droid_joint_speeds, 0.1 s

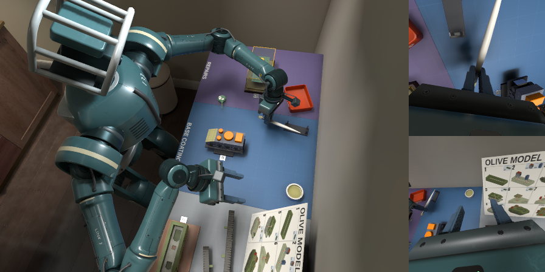R joints 65 56 -49 137 -128 86 56, 458 -172 1070, 74 19 -64, 24 -97 -1, 60. L joints 62 41 -64 88 -103 91 17, 508 202 864, -1 -16 -99, -41 -90 15, 10. Torso joints 375. Base. Camera 499 -440 1849, -20 46 -87, 97 24 -9

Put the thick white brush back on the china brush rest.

[0.00, 0.00, 0.00, 0.00, 0.00, 0.00, 0.00, 0.45, 0.24, -0.44, -0.17, -0.89, -0.18, 0.22, 0.18, 1.00, 0.000, 0.000, 0.000, 0.00]
